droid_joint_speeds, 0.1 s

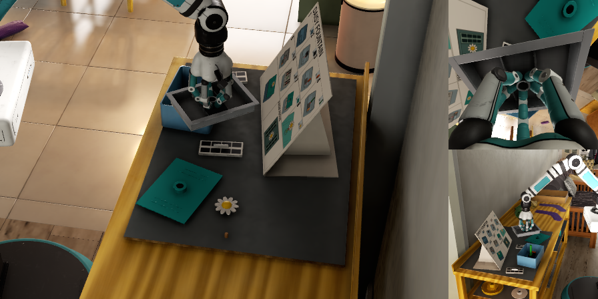R joints -10 35 96 -1 48 -129, 618 98 176, 0 -1 -100, -76 65 -1, 20, tips 0 -16 146, 16 -4 146, 10 15 146, -12 16 146, -18 -5 146. Torso joints 692. Base. Camera 588 -1390 1338, 3 75 -67, 100 -4 0

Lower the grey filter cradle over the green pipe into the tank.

[-0.42, -0.04, 0.06, 0.04, -0.07, -0.91, 0.97, 0.000, 0.000, 0.000, 0.000, 0.000, 0.000, 0.000, 0.000, 0.000, 0.000, 0.000, 0.000, 0.000, 0.000, 0.000, 0.000, 0.000, 0.000, 0.00]
